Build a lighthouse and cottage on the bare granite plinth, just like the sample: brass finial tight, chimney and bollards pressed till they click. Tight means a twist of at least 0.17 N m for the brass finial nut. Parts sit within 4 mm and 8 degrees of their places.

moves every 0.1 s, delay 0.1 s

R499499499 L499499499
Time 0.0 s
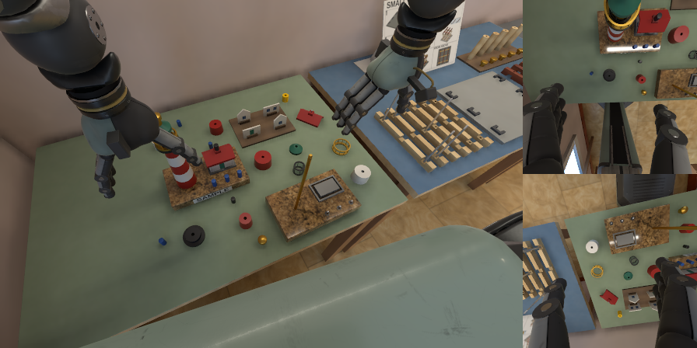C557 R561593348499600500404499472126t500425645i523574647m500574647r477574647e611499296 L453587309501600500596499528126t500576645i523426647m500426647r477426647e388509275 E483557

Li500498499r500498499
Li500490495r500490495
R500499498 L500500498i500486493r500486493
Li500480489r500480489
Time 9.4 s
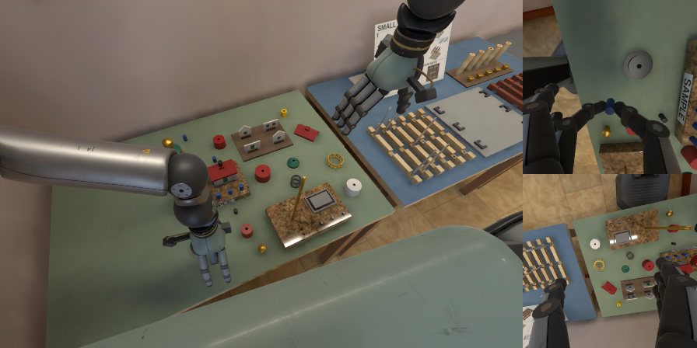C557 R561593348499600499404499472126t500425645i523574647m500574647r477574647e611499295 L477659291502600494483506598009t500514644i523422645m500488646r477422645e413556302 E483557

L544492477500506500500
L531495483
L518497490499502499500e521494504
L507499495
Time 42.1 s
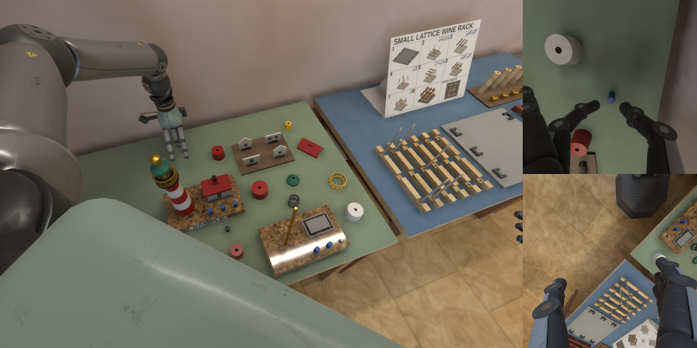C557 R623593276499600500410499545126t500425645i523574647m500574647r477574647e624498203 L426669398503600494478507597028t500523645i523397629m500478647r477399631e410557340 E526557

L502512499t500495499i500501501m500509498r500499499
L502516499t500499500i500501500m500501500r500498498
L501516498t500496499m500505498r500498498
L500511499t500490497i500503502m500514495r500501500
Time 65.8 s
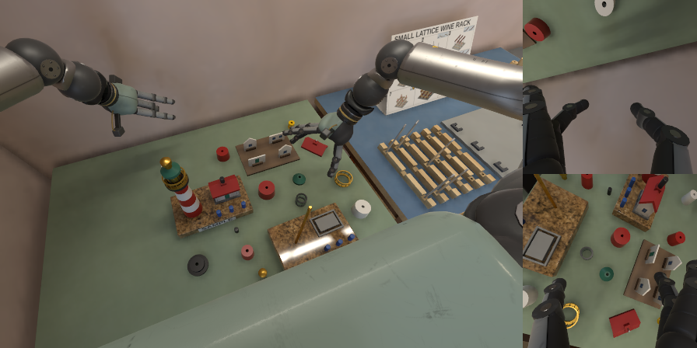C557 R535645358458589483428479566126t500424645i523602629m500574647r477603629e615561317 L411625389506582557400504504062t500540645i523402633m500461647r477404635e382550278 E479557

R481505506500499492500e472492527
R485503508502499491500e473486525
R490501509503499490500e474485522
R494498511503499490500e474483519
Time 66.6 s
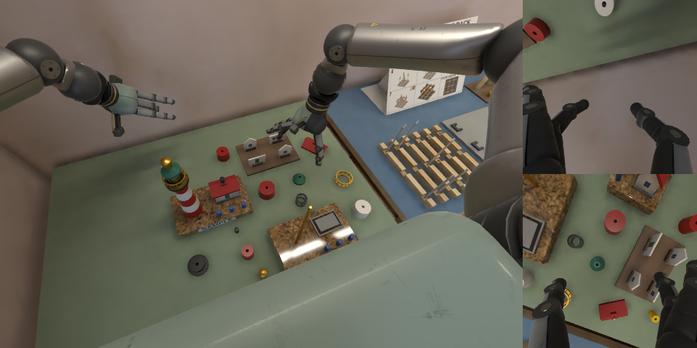C557 R530646368485598489423495563126t500424645i523603629m500574647r477603629e595547333 L411625389506582557400504504062t500540645i523402633m500461647r477404635e382550278 E479557

R505492513505501492500e482482508
R505492512505501493500e483485507
R505492511504501494500e487487505
R505492510504501495500e488489504
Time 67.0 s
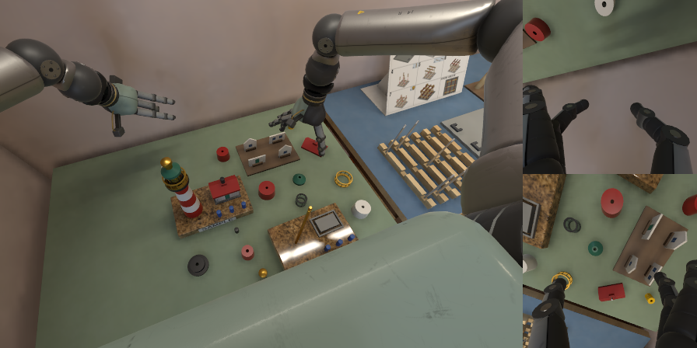C557 R533643374495600496424499565126t500424645i523603629m500574647r477603629e590541335 L411625389506582557400504504062t500540645i523402633m500461647r477404635e382550278 E479557

R504493508504501496500e490491503
R504494506503501497500e490492503
R503496502501500498500e494496502
R501497501
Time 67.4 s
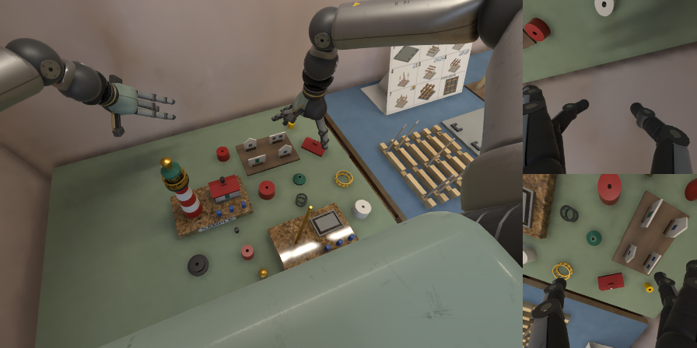C557 R534640378500600500424500565126t500424645i523603629m500574647r477603629e588537336 L411625389506582557400504504062t500540645i523402633m500461647r477404635e382550278 E479557

R500499499
hold
hold
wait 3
R500498497
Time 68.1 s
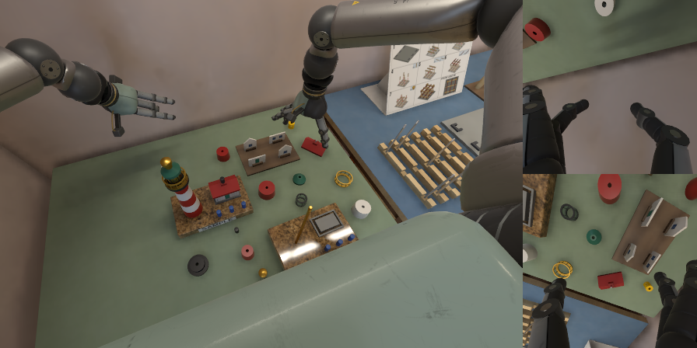C557 R534640378500600500424500565126t500424645i523603629m500574647r477603629e588537336 L411625389506582557400504504062t500540645i523402633m500461647r477404635e382550278 E479557

hold
hold
R499499500
R497501504501501500500t500504500m500496500
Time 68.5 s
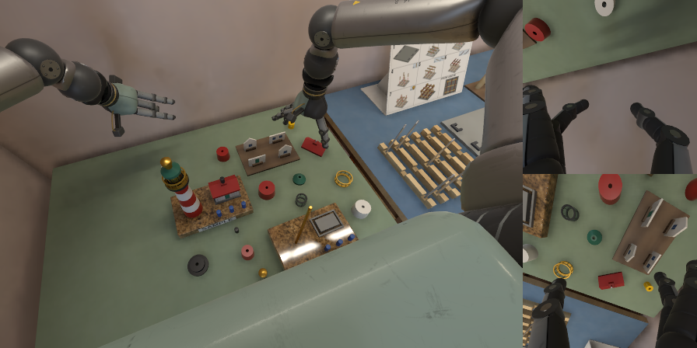C557 R534640378500600500424500565126t500424645i523603629m500574647r477603629e588537336 L411625389506582557400504504062t500540645i523402633m500461647r477404635e382550278 E479557

R493504509501503500500t500507500m500493500
R487508519501505501500t500510500m500490500
R480511529501508501500t500511500m500490500
R474514537502512502500t500510500m500489500
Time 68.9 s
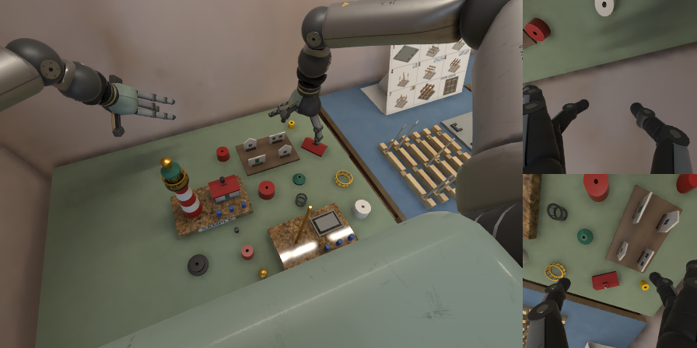C557 R529644387499600501429499571112t500434645i523603629m500563647r477603629e579540340 L411625389506582557400504504062t500540645i523402633m500461647r477404635e382550278 E479557

R471515538503515502500t500508500m500489500
R475520531503517502500t500506499m500489499
R481525522503517502500t500505499m500489499e465521506
R488531515503516501500t500506500m500489500
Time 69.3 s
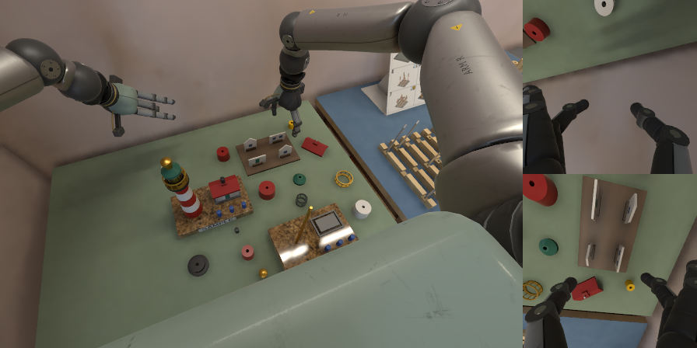C557 R519653400497600504448495585091t500442645i523603629m500550646r477603629e564548343 L412625388506582557400504504062t500540645i523402633m500461647r477404635e383550278 E479557

R492533510503516501500t500507500m500489500
R495527505502512500500t500509500m500488501
R497516503501507500500t500509500m500488500
R498506501501504500500t500509500m500488500
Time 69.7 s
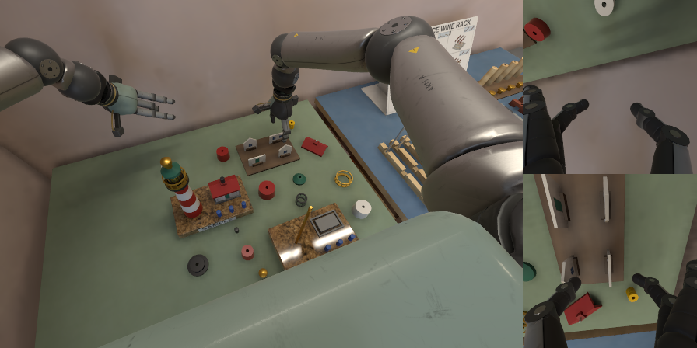C557 R516664404498600507464493593070t500450645i523603629m500538647r477603629e556557343 L412625388506582557400504504062t500540645i523402633m500461647r477404635e382550278 E479557

R500502499t500509500m500488500
Rt500509500m500488500
Rt500509500m500488500
Rt500509500m500493500
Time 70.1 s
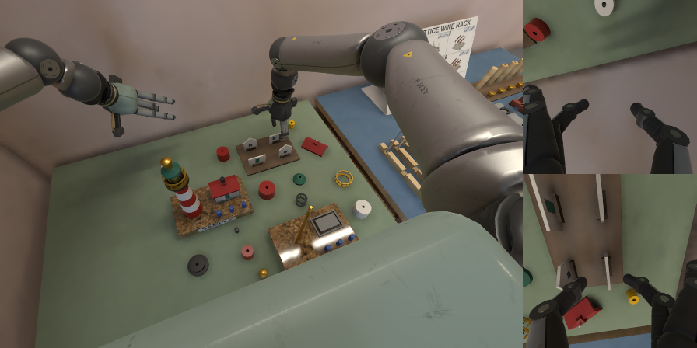C557 R516665405498600508465492593047t500459645i523603629m500524647r477603629e555558344 L412625388506582557400504504062t500540645i523402633m500461647r477404635e382550278 E479557

Rt500511500m500494500
R500500499t500512500m500495500
R501506498t500512500m500495500
R502514497t500513500
